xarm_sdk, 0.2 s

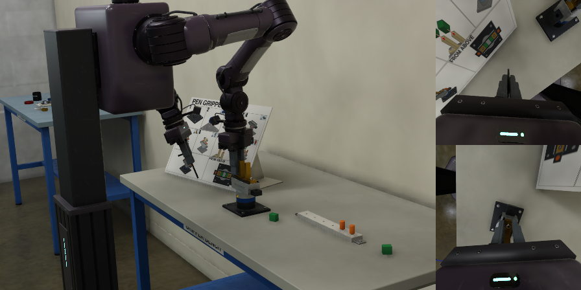R 375 18 114, 0 -1 -100, 94 35 0, 16. L 320 235 110, 25 -23 -94, -65 -76 1, 5. Base. Camera -551 -1636 621, 45 86 -22, 88 -47 -5
right.set_servo_cartesian([374.5, 18.3, 114.0, -180.0, 0.4, 110.4])
right.set_gripper_position(123)
left.set_servo_cartesian([320.4, 235.5, 109.9, 179.4, -20.1, -40.6])
left.set_gripper_position(36)
base.move(0.0, 0.0, 0.0)

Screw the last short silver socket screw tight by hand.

right.set_servo_cartesian([373.1, 17.9, 114.3, -180.0, -0.3, 126.4])
right.set_gripper_position(0)
left.set_servo_cartesian([320.6, 235.2, 109.8, 179.5, -20.1, -40.6])
left.set_gripper_position(3)
base.move(-0.1, -0.1, 0.0)
